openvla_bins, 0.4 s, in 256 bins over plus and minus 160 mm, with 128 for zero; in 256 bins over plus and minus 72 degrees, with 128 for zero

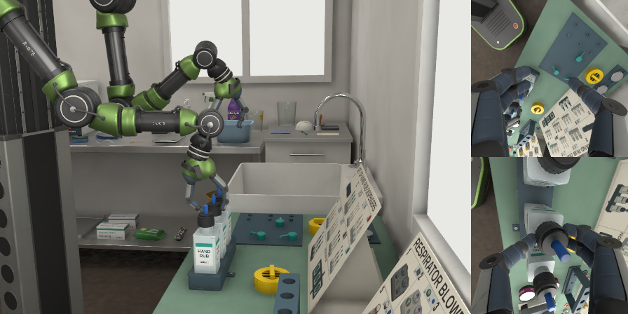R -64 139 1389, 31 93 20, 95 -32 0, 36, tips 0 -26 145, 12 26 146, -12 28 146. L -22 -105 1644, 2 98 20, 94 -9 33, 54, tips 0 36 145, 12 -35 146, -12 -35 146. Base. Camera 592, -2 -98 -20

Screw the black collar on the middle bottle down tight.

128 129 130 130 206 144 43 128 128 128 128 128 128 128 128 128 128 128 128 128 128 128 111 128 128 128 128 128 128 128 128 128 128 128 128
